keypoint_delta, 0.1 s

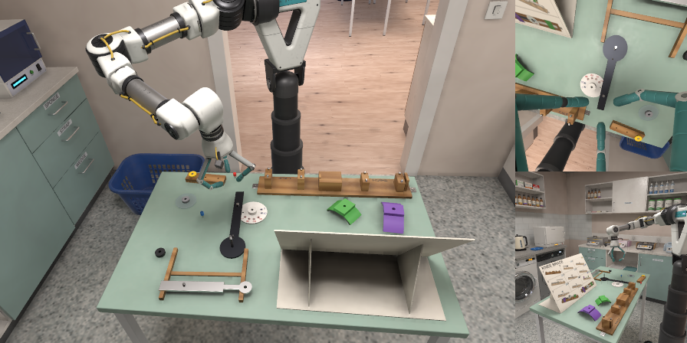R -127 708 796, 11 98 14, -93 6 37, 47, tips 0 -29 168, 25 15 168, -26 15 168. Base. Camera 877, -4 64 77, 100 7 0

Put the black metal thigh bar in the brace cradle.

R501515507477505468480501449t500501500i501500501m500500500
